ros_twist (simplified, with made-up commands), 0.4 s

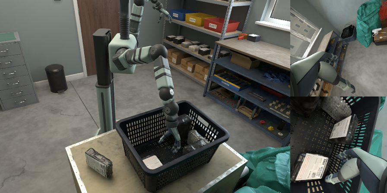R 366 -634 194, -49 -28 -82, 87 -14 -47, 67, tips 13 3 106, 18 80 106, 4 85 105, -10 84 102. L 324 430 559, 0 0 -100, -100 0 0, 81, tips 13 10 103, 18 -89 104, 3 -89 105, -11 -90 102. Base. Camera 284 -1326 927, -5 84 -55, 100 8 4

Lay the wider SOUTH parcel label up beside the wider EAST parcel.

right_twist: {linear: {x: 0.110, y: 0.073, z: 0.073}, angular: {x: -0.09, y: -0.66, z: -1.08}}
right_gripper: {position: 0.076}
right_thumb: {thumb_x: 0.000, thumb_y: -0.019, thumb_z: -0.002}
right_index: {index_x: 0.000, index_y: 0.009, index_z: -0.003}
right_middle: {middle_x: 0.000, middle_y: 0.000, middle_z: 0.000}
right_ring: {ring_x: 0.000, ring_y: 0.000, ring_z: 0.000}
left_twist: {linear: {x: 0.000, y: 0.001, z: 0.000}, angular: {x: 0.00, y: 0.00, z: 0.00}}
left_gripper: {position: 0.081}
left_thumb: {thumb_x: 0.000, thumb_y: 0.000, thumb_z: 0.000}
left_index: {index_x: 0.000, index_y: 0.000, index_z: 0.000}
left_middle: {middle_x: 0.000, middle_y: 0.000, middle_z: 0.000}
left_ring: {ring_x: 0.000, ring_y: 0.000, ring_z: 0.000}
cmd_vel: {linear: {x: 0.000, y: 0.000}, angular: {z: 0.000}}
